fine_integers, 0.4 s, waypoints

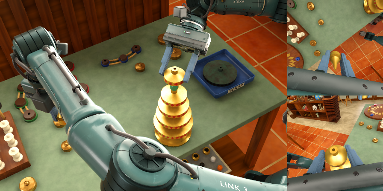R 441 -30 268, -6 87 -49, 100 7 0, 55. L 592 224 295, -1 0 -100, -99 -11 1, 27. Base. Camera 195 504 891, 35 -54 -77, -87 -49 -5
44109,-3028,26832,-15168,-16206,-8795,5457,59225,22405,29518,23369,-20917,-89,2698,0,0,0

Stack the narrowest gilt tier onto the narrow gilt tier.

44117,-3027,26144,-15176,-16218,-8801,4465,59216,22385,29549,23372,-20918,-86,0,4,-7,2
